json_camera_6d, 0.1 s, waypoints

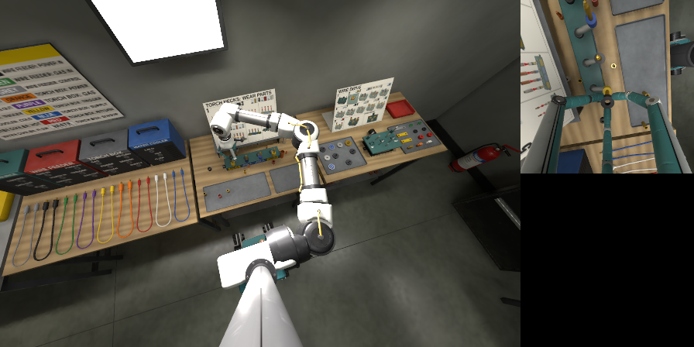R -167 -97 1014, 0 40 92, -44 82 -35, 21, tips 0 -15 199, 14 8 199, -17 10 199. Base. Camera 1083, 0 -40 -92
{"arm": {"position": [-0.167, -0.097, 1.014], "rotation": [0.896, 0.407, -0.180, -0.445, 0.822, -0.355], "gripper": 0.021, "thumb": [0.000, -0.015, 0.199], "index": [0.014, 0.008, 0.199], "middle": [-0.017, 0.010, 0.199]}, "base": [0.000, 0.000, 0.000]}

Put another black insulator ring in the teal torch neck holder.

{"arm": {"position": [-0.169, -0.092, 1.026], "rotation": [0.892, 0.413, -0.185, -0.453, 0.819, -0.351], "gripper": 0.007, "thumb": [0.000, -0.004, 0.195], "index": [0.001, 0.000, 0.194], "middle": [-0.003, 0.001, 0.194]}, "base": [0.000, 0.000, 0.000]}
